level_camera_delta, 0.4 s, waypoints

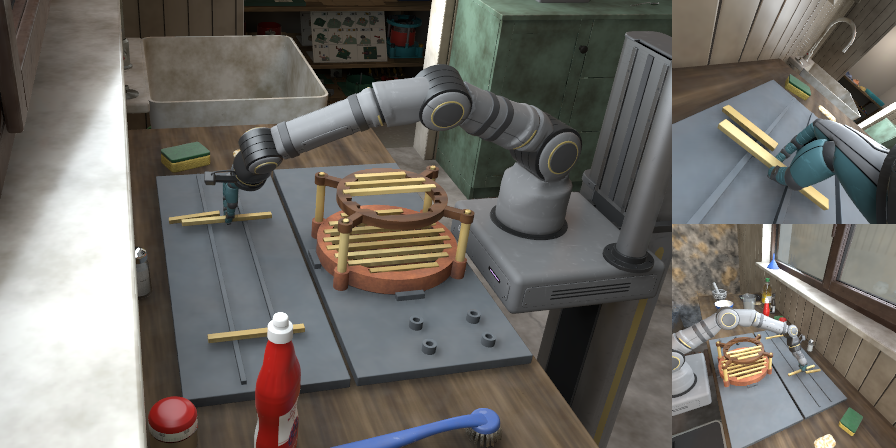R -158 738 1255, -15 99 -4, -26 0 97, 2, tips 13 29 104, 13 50 106, 5 37 58. Base. Camera 779, 3 51 86, 100 -6 0

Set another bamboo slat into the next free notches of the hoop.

R506450498501500501498t500506499i501495498m500500497 B500500500
